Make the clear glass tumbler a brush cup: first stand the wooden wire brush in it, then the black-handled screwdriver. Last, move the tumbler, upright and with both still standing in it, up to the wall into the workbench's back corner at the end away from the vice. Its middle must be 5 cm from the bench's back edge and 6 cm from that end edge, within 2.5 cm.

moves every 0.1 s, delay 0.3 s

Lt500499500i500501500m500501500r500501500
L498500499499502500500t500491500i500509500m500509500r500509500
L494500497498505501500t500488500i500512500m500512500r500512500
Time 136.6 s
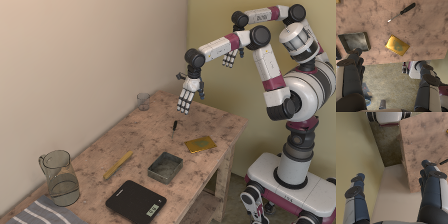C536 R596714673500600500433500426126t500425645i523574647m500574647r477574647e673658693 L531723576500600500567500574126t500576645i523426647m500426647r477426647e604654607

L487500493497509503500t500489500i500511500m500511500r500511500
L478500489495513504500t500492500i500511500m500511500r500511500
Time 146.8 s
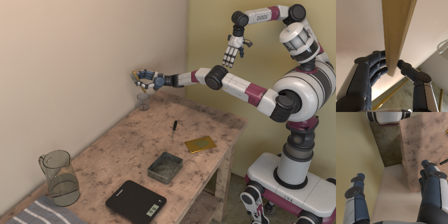C536 R596714673500600500433500426126t500425645i523574647m500574647r477574647e673657693 L461736653404482478515537408020t500520645i523486646m500482647r477484646e563709613

L501531500
L500525500
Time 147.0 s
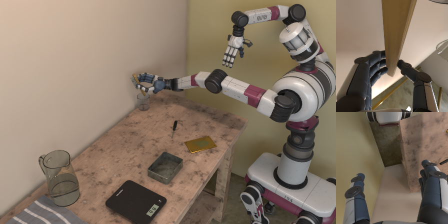C536 R596714673500600500433500426126t500425645i523574647m500574647r477574647e673658693 L460742654405481477515536408020t500520645i523486646m500482647r477484646e564715615

L500519500
L500512500
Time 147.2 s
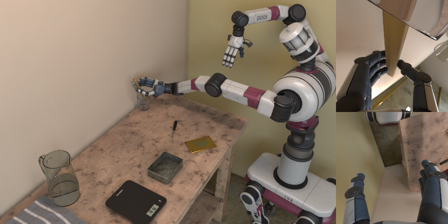C536 R596714673500600500433500426126t500425645i523574647m500574647r477574647e673657693 L461749654405480477515536408020t500520645i523486646m500482647r477484646e564721615

L500508500
hold
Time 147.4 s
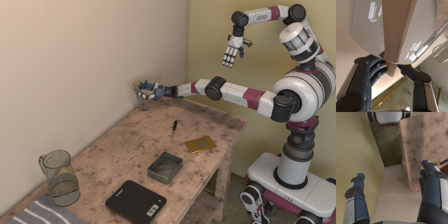C536 R596714673500600500433500426126t500425645i523574647m500574647r477574647e673657693 L461754654405480477515536408020t500520645i523486646m500482647r477484646e565727616

L500502500
L500500500
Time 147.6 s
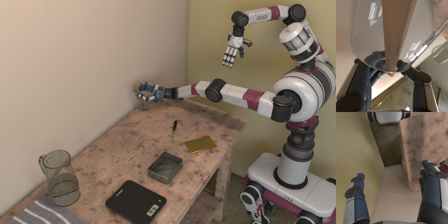C536 R596714673500600500433500426126t500425645i523574647m500574647r477574647e673657693 L461756654405480477515536408020t500520645i523486646m500482647r477484646e565730616

hold
hold
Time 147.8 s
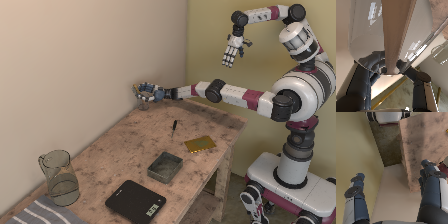C536 R596714673500600500433500426126t500425645i523574647m500574647r477574647e673657693 L461757654405480477515536408020t500520645i523486646m500482647r477484646e565731616

L500501500t500489496i500505498m500508497r500504499
Lt500501500i500501500m500501500r500501500
L500501500t500502500i500499500m500499500r500498500
Lt500502500i500497500m500497500r500497500
Lt500503500i500496500m500496500r500495500
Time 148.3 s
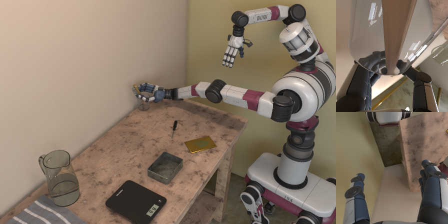C536 R596714673500600500433500426126t500425645i523574647m500574647r477574647e673657693 L461757654405480477515536408020t500520645i523486646m500482647r477484646e566732616

L501500500t500507500i500489500m500491499r500491500
L505500501t500514500i500483500m500487499r500485500
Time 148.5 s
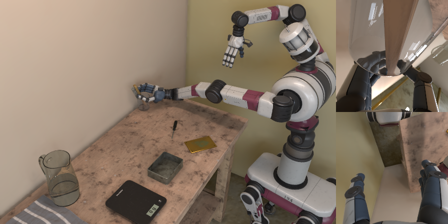C536 R596714673500600500433500426126t500425645i523574647m500574647r477574647e673657693 L461757654405480477515536408024t500522645i523485646m500481647r477484646e566732616

L512499503
L521497505t500507500i500491500m500493500
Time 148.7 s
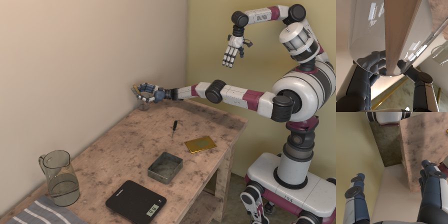C536 R596714673500600500433500426126t500425645i523574647m500574647r477574647e673657693 L461757654405480477515536408026t500523645i523483646m500479647r477482646e566732616

L527496506502499498500r500496500
L528495503505497493500
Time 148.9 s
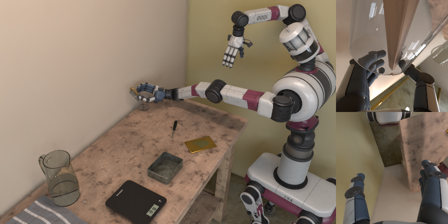C536 R596714673500600500433500426126t500425645i523574647m500574647r477574647e673657693 L461757654405481477515536408038t500529645i523475646m500473647r477475646e565731616

L525494499509495489500
L521493494511494486500e495463489
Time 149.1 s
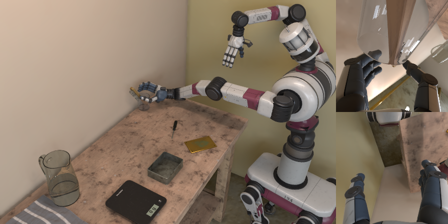C536 R596714673500600500433500426126t500425645i523574647m500574647r477574647e673658693 L467757655405481477514536408051t500535645i523467646m500467647r477467646e566723617

L518495489512494484500
L516495484513494484500
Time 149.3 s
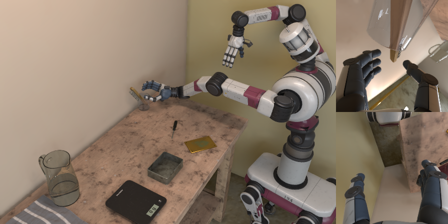C536 R596714673500600500433500426126t500425645i523574647m500574647r477574647e673658693 L471756655404485476517538409051t500535645i523467646m500466647r477467646e566719617

L516495483513494484500
L516495482512493484500
